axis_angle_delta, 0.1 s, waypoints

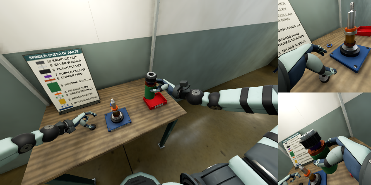R 478 -179 293, 26 94 -20, 96 -27 0, 51, tips 13 6 105, 19 70 105, 5 71 105, -8 36 47. L 492 177 82, 1 -62 -78, -97 17 -15, 60, tips 13 -3 105, 20 -75 106, 5 -76 105, -8 -34 55. Base. Camera 134 -21 603, 70 -19 -69, -26 -97 0

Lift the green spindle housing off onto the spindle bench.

right position: -0.3 -1.4 -5.5; rotation: -0.04 0.94 -0.33 0.3; gripper: 3.7; thumb: 0.6 3.8 -1.0; index: -0.1 -1.9 -0.3; middle: 0.0 -1.9 -0.5; ring: 0.0 -0.1 0.1
left position: -0.3 -1.2 0.9; rotation: -0.93 0.08 0.36 20.9; gripper: 6.0; thumb: 0.0 0.0 0.0; index: 0.0 0.0 0.0; middle: 0.0 0.0 0.0; ring: 0.0 0.0 -0.1
base: 0.0 0.0 0.0
